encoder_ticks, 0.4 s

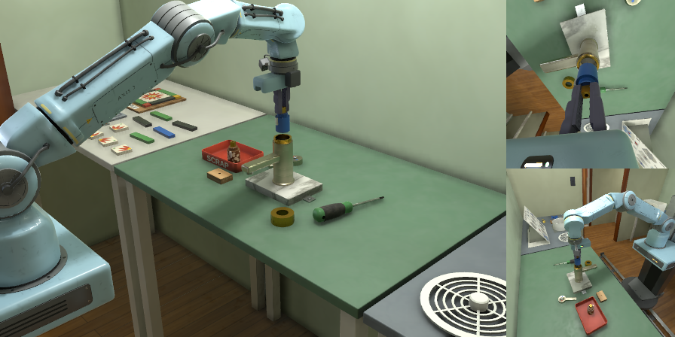R joints 6 60 27 48 -51 91 78, 746 41 216, 0 0 -100, 100 -2 0, 11. Torso joints 587. Base. Camera -192 -950 680, 59 70 -42, 75 -66 -4
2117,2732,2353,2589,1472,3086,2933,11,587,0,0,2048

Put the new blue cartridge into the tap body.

2118,2735,2353,2590,1473,3082,2933,0,587,0,0,2048
